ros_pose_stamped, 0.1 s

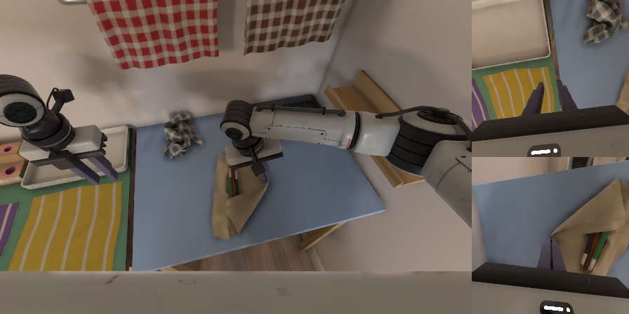R 440 -90 31, 4 -33 -94, -9 94 -33, 2. L 399 338 102, 4 1 -100, 22 -98 0, 34. Base. Head 0 56. Camera 141 0 574, 56 0 -83, 0 -100 0
right_pose: {position: {x: 0.4401, y: -0.0901, z: 0.0313}, orientation: {x: -0.049, y: 0.984, z: -0.168, w: 0.010}}
right_gripper: {position: 0.0019}
left_pose: {position: {x: 0.3989, y: 0.3379, z: 0.1019}, orientation: {x: -0.994, y: -0.110, z: -0.022, w: 0.002}}
left_gripper: {position: 0.0342}
base: {forward: 0.0000, left: 0.0000, turn_left: 0.000}
head: {pan: 0.000, tilt: 0.976}

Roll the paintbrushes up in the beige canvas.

right_pose: {position: {x: 0.4411, y: -0.0921, z: 0.0283}, orientation: {x: -0.049, y: 0.984, z: -0.171, w: 0.011}}
right_gripper: {position: 0.0000}
left_pose: {position: {x: 0.3989, y: 0.3380, z: 0.1019}, orientation: {x: -0.994, y: -0.110, z: -0.022, w: 0.002}}
base: {forward: -0.0001, left: 0.0000, turn_left: 0.000}
